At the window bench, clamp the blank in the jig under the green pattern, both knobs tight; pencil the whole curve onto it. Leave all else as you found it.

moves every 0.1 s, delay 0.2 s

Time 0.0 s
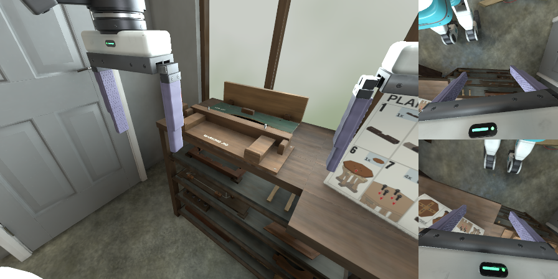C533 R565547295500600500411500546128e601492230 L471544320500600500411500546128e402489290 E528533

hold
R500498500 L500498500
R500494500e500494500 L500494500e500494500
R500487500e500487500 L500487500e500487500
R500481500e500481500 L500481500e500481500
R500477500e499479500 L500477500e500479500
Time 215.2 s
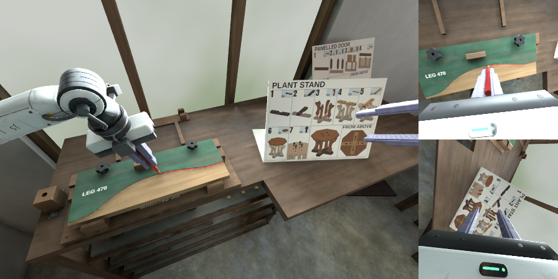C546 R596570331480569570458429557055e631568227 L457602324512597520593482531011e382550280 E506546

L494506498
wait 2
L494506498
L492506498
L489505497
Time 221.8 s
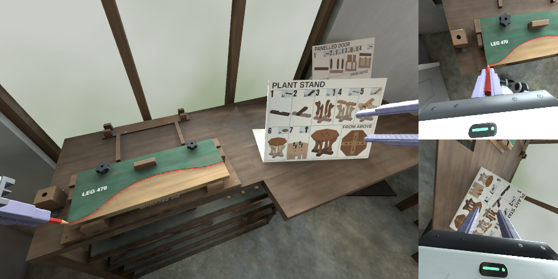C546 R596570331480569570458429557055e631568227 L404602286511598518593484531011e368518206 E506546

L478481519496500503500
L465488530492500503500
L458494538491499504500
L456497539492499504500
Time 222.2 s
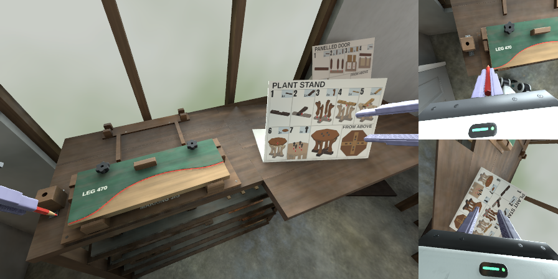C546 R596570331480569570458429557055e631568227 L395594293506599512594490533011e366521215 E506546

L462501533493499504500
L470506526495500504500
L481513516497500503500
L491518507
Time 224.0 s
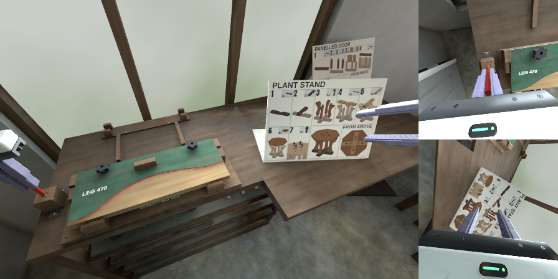C546 R596570331480569570458429557055e631568226 L377610309500600500594500535011e363531236 E506546

L500513500
L500508500
hold
hold
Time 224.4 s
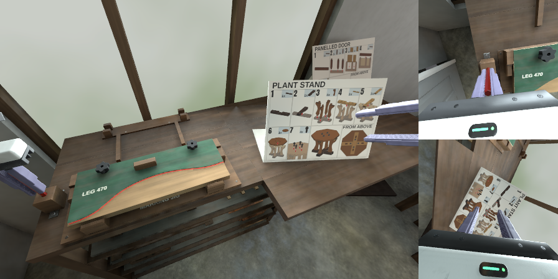C546 R596570331480569570458429557055e631568226 L377615309500600500594500535011e363532237 E506546

hold
L500500500500500500529
hold
hold
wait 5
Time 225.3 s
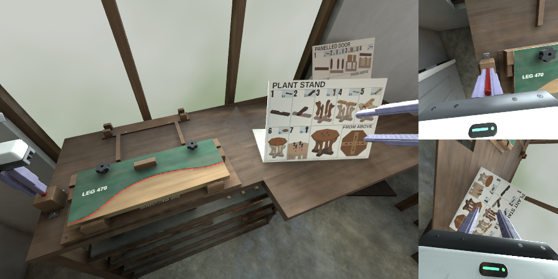C546 R596570331480569570458429557055e631568226 L377615309500600500594500535021e363532237 E506546

hold
hold
L500493500
L500481500
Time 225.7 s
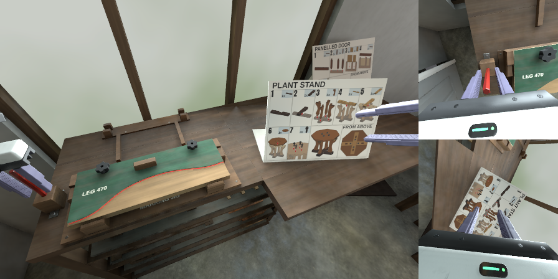C546 R596570331480569570458429557055e631568226 L377615309500600500594500535040e363532237 E506546

L500468501
L500457501
L500451500
L500449499
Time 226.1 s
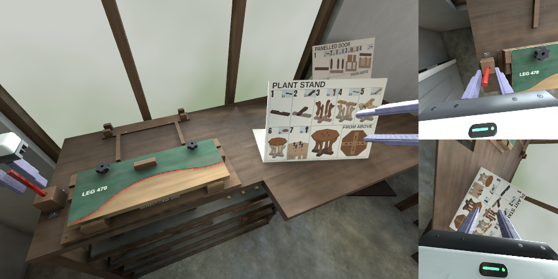C546 R596570331480569570458429557055e631568226 L377605309500600500594500535040e363531236 E506546

L503450496501500500540
L509452490504500500500e499498489
L515456482507500499500
L520462475510500498500
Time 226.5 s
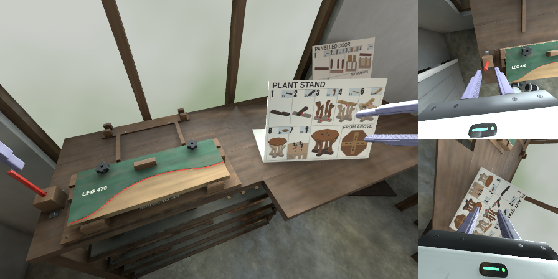C546 R596570331480569570458429557055e631568226 L378583308500600502594499534040e363530233 E506546

L520470475510500498500
L516478480508500499500
L510488488505500499500
L505496496
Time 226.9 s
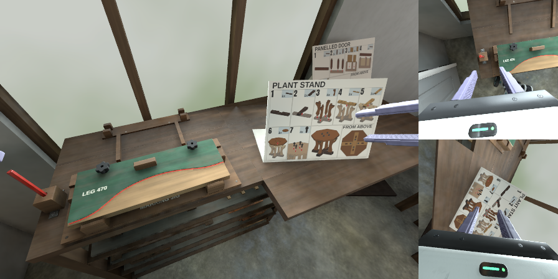C546 R596570331480569570458429557055e631568226 L385568299501599515594494534078e364525221 E506546

hold
hold
hold
hold
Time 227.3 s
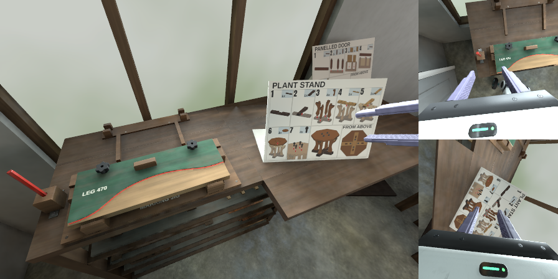C546 R596570331480569570458429557055e631568226 L388565296502598520594491534080e365524215 E506546

hold
hold
hold
hold
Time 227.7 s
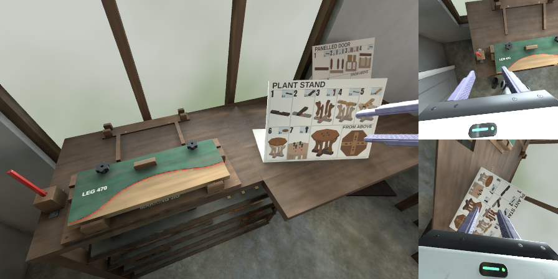C546 R596570331480569570458429557055e631568226 L388565296502598520594491534080e365524216 E506546

hold
hold
hold
hold
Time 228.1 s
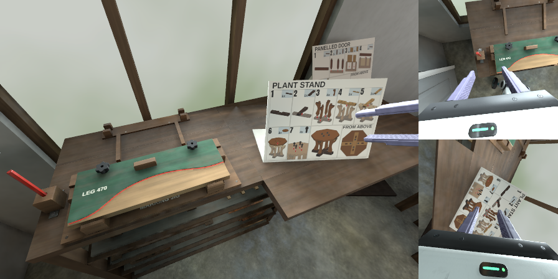C546 R596570331480569570458429557055e631568226 L388565296502598519594491534080e365524216 E506546

done
